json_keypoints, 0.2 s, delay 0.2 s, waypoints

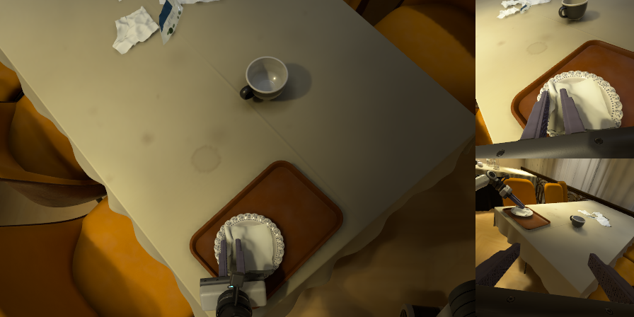R 425 -25 237, 6 93 -35, 100 -3 9, 128. L 203 653 48, 79 14 -60, 17 -98 0, 21. Camera -75 566 1235, 38 7 -92, 10 -99 -4
{"right": {"points": [418.0, -137.5, 279.4, 351.7, -23.1, 230.5, 499.0, -27.7, 243.7]}, "left": {"points": [109.0, 636.8, 120.1, 207.0, 633.4, 48.1, 199.9, 673.5, 48.1]}}

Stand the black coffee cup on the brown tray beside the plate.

{"left": {"points": [139.0, 635.1, 160.0, 238.0, 624.6, 88.0, 229.4, 676.6, 87.9]}}
